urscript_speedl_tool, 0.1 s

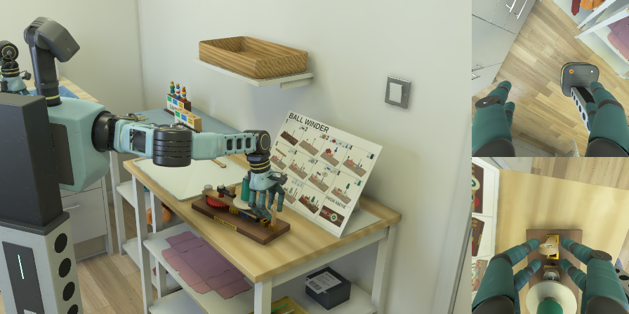R 101 737 1302, 20 98 -5, -69 11 -72, 31, tips 18 -24 131, 19 23 132, -19 23 131, -19 -23 131. L -797 574 1744, 0 100 0, 94 0 -34, 112, tips 19 66 131, 19 -66 131, -19 -66 131, -19 66 131. Base. Camera 1620, 0 40 92, 100 0 0

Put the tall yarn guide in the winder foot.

speedl(in_tool([0.017, -0.015, -0.097, 0.01, -0.01, -0.04]), a=5) # right
rq_move(184) # right
set_thumb([0.000, 0.000, 0.000]) # right
set_index([0.000, 0.000, 0.000]) # right
set_middle([0.000, 0.000, 0.000]) # right
set_ring([0.000, 0.000, 0.000]) # right
speedl(in_tool([0.000, 0.000, 0.000, 0.00, 0.00, 0.00]), a=5) # left
rq_move(0) # left
set_thumb([0.000, 0.000, 0.000]) # left
set_index([0.000, 0.000, 0.000]) # left
set_middle([0.000, 0.000, 0.000]) # left
set_ring([0.000, 0.000, 0.000]) # left
set_base([0.000, 0.000, 0.00])
